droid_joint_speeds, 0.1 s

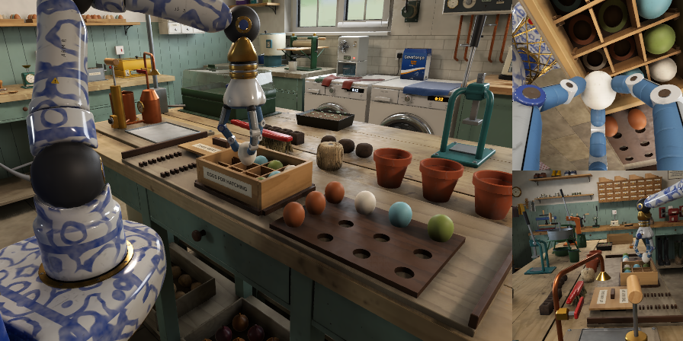R joints -49 29 -93 112 29 72 16, 387 -157 139, -2 -2 -100, 34 -94 1, 33, tips 0 -23 146, 22 13 146, -22 13 147. Torso joints 483. Base. Camera -300 -538 386, 83 43 -36, 46 -89 -2

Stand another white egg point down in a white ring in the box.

[0.13, 0.07, 0.21, 0.15, 0.15, -0.18, 0.05, 0.87, 0.000, 0.000, 0.000, 0.000, 0.000, 0.000, 0.000, 0.000, 0.000, 0.001, 0.000, 0.000, 0.00]
